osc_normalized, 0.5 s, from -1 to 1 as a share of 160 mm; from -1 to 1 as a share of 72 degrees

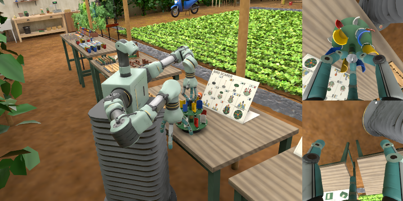R 368 -290 277, 1 0 -100, -1 100 0, 142, tips 0 -82 147, 71 41 147, -71 41 147. L 351 240 225, -1 0 -100, -88 -48 1, 22, tips 0 18 146, 18 -11 147, -16 -8 146. Base. Camera 630 -1276 942, -31 85 -42, 95 30 -9

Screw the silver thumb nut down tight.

[0.000, 0.000, 0.000, 0.000, 0.000, 0.000, -1.00, 0.000, 0.000, 0.000, 0.000, 0.000, 0.000, 0.000, 0.000, 0.000, 0.000, 0.000, 0.000, 0.000, 0.000, 0.000, 0.62, 0.006, 0.121, 0.047, 0.126, -0.150, 0.088, -0.168, -0.003, 0.069, 0.000, 0.000, 0.000]
